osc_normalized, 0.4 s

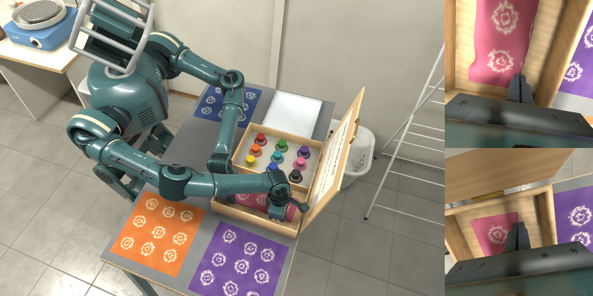R 642 -130 29, 17 0 -98, 0 -100 0, 2. L 456 -128 30, 17 0 -99, 0 -100 0, 2. Base. Camera 694 -659 1091, -27 55 -79, 92 38 -5

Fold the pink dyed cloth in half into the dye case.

[0.000, 0.000, 0.000, 0.000, 0.000, 0.000, 0.75, 0.000, 0.000, 0.000, 0.000, 0.000, 0.000, 0.75, 0.000, 0.000, 0.000]
